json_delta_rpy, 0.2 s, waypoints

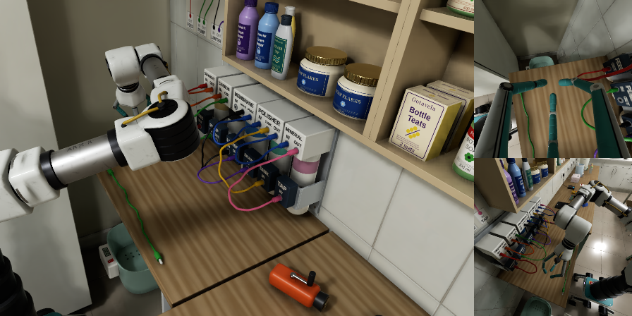R 515 158 189, 27 43 -86, 75 -66 -10, 29, tips 0 -21 200, 18 10 199, -18 11 199. Base. Camera 126 -899 780, 51 67 -54, 82 -57 8

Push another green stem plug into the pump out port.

{"arm": {"position": {"x": -38.8, "y": -4.0, "z": -36.7}, "rotation": {"roll": 2.3, "pitch": -0.4, "yaw": 12.8}, "grip": 0.16, "thumb": {"thumb_x": 0.0, "thumb_y": 0.4, "thumb_z": -0.2}, "index": {"index_x": -0.3, "index_y": 0.0, "index_z": 0.1}, "middle": {"middle_x": 0.1, "middle_y": 0.0, "middle_z": 0.1}}, "base": {"forward": -0.1, "left": 0.0, "turn_left": 0.0}}
